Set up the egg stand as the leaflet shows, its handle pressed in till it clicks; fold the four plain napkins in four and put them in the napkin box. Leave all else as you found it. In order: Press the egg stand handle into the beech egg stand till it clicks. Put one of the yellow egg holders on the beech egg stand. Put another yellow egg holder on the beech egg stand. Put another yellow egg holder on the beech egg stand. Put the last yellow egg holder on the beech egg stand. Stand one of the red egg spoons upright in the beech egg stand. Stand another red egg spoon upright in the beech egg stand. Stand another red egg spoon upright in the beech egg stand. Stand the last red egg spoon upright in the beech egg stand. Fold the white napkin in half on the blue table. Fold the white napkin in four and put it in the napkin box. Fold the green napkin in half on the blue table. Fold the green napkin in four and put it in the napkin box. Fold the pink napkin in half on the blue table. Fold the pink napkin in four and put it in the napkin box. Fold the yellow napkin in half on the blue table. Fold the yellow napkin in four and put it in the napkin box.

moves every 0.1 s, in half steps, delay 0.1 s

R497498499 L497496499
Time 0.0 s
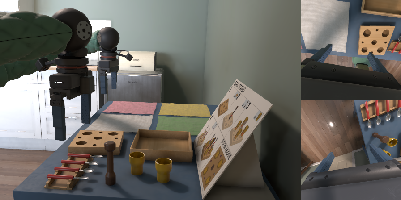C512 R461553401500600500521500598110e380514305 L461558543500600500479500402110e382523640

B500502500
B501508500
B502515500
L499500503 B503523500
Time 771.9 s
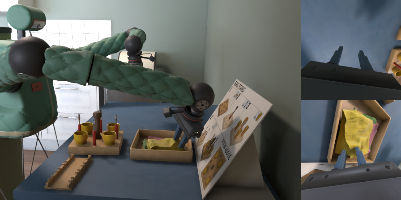C512 R528593489477587544461450577029e418514448 L488565598511599498479500402049e473500724

R494496510
R496496509
hold
hold
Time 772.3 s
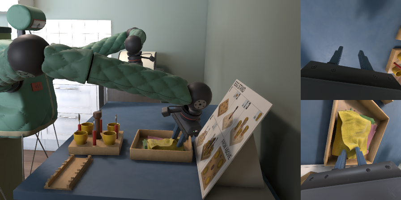C512 R528593491477587544461450577029e418513448 L488565598511599498479500402049e473500724

R498496501
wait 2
R494498501
R490498499500500500490
R494500497500500500490
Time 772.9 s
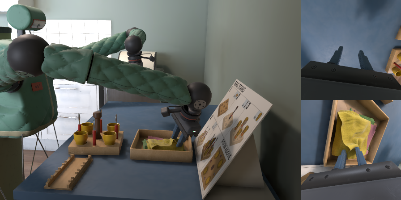C512 R527593490477587544461450577029e417514448 L488565598511599498479500402049e473500724

R499500494500500500490
R501500497500500500491
R498496501500500500493
R497496504500500500495
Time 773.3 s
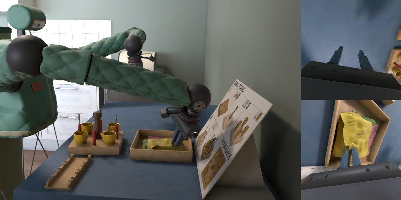C512 R527594489477587544461450577002e417514448 L488565598511599498479500402049e473500724

hold
hold
R498496501
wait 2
R500496500499502498500
R501494497497504499500
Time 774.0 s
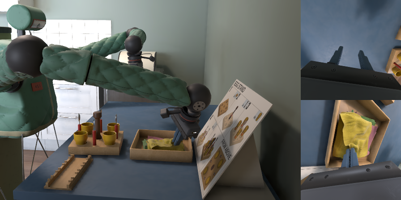C512 R527594489477586545461450577002e417514447 L488565598511599498479500402049e473500724

R502490495496508497500
R502488492495512498500
R505488488494516497500
R506490485494516497500
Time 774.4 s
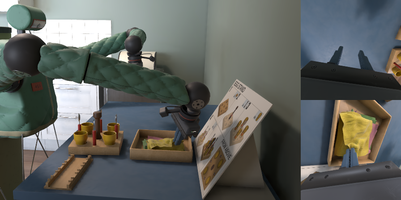C512 R528592488481588543466453581002e415512446 L488565598511599498479500402049e473500724

R505496484494516497500
R505500484492516498500
R505500484495514498500
R505498488495512498500
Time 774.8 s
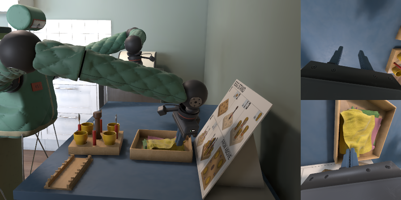C512 R529593484488591541475458587002e413511445 L488565598511599498479501402049e473500724

R502500492495508498500
R500498496497504499500
hold
hold
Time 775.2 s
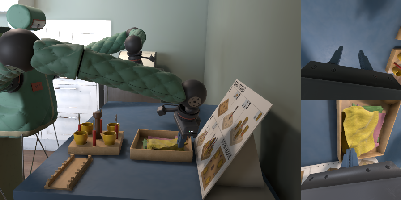C512 R530593482491591539479460589002e412510445 L488565598511599498479500402049e473500724

hold
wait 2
R497498504
R496500505
R494504506500502500500
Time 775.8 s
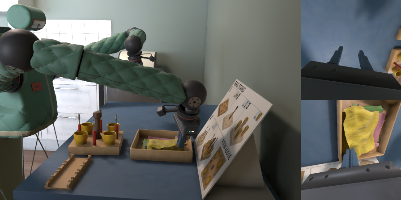C512 R530593482491591539479460589002e412510445 L488565598511599498479500402049e473500724

R494504506
R494502506
R496500505
R497500504500500500514
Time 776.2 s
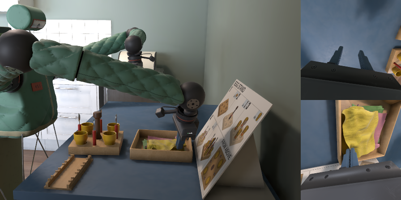C512 R529595483491591540480459589002e412510445 L488565598511599498479500402049e473500724

R497498504
hold
hold
hold
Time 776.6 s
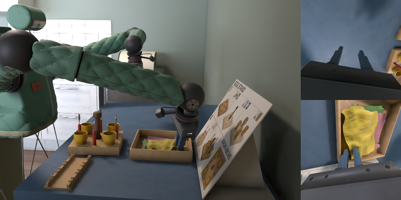C512 R529595483491591540480459589016e412511445 L488565598511599498479500402049e473500724

R499494498
R500492496
R500486491
R499482487500500500505
R501476486
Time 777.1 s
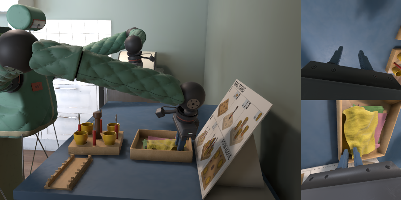C512 R529593481491591540480459589016e411510444 L488565598511599498479500402049e473500724

R501472486499500498504
R498468488
R494468489500500500504
R492466490
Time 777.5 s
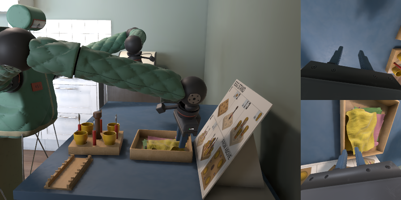C512 R529588477491591540480459589028e410509444 L488565598511599498479500402049e473500724

R492466490498500501504
R492466493
R490468494500500500503
R492470493
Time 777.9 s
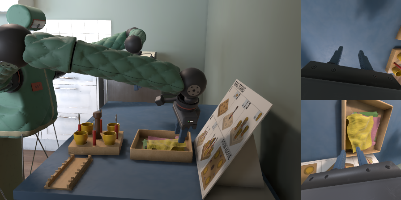C512 R528581475491591539480460589035e408506443 L488565598511599498479500402049e473500724

R493474495
R495478498
R496486500
R497492499
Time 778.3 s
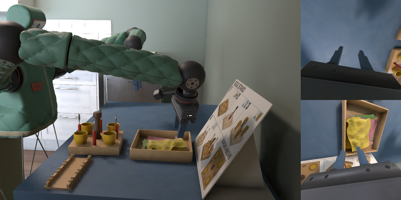C512 R527577474491591540480459589035e406505443 L488565598511599498479500402049e473500724

hold
hold
hold
R493492499497498499503
R485484494497498499508
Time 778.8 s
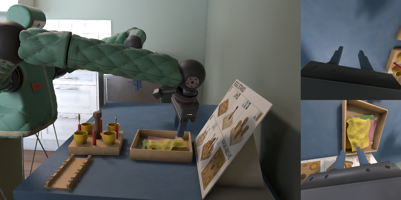C512 R527577474491591540480460589035e406505442 L488565598511599498479500402049e473500724

R472472486495496498500
R460462476492492498511e482480496
R451452470489490497500
R448446467486488496507
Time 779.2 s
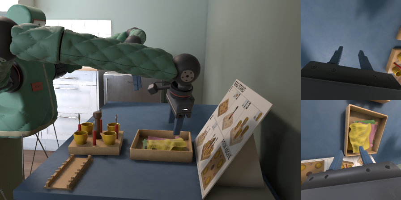C512 R521572470491593535475464590050e398500440 L488565598511599498479500402049e473500724

R444444465486488496500
R444446465488490495507
R444448465489490497500
R444446465487488498505
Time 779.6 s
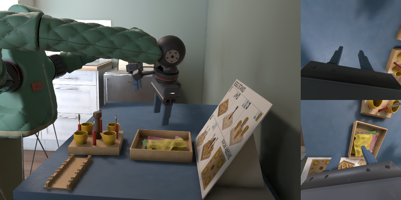C512 R509561462492596525467474590064e385495435 L488565598511599498479500402049e473500724

R449450469487488498500
R456456474489492497500e475514484
R470468482493494499500e488522486
R483482489496496500500
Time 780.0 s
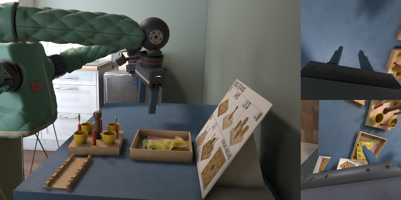C512 R499551455493598517460482590069e376496431 L488565598511599498479500402049e473501725

R492488498
hold
hold
hold
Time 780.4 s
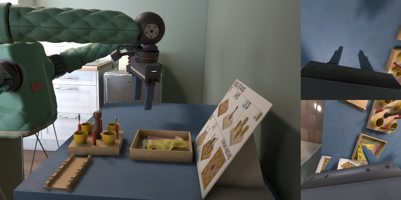C512 R498550454492599515458483589069e375496431 L488565598510599498479500402049e473501725

hold
hold
hold
hold
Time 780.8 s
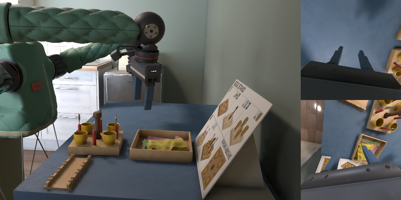C512 R498550454492599515458483589069e375496431 L488565598511599498479501402049e473501724

hold
hold
hold
hold
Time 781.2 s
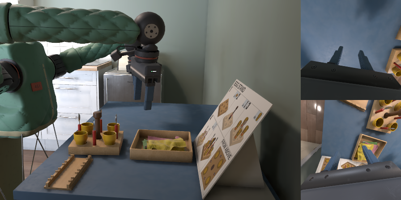C512 R498550454492599515458483589069e375496431 L488565598511599498479500402049e473501725

done
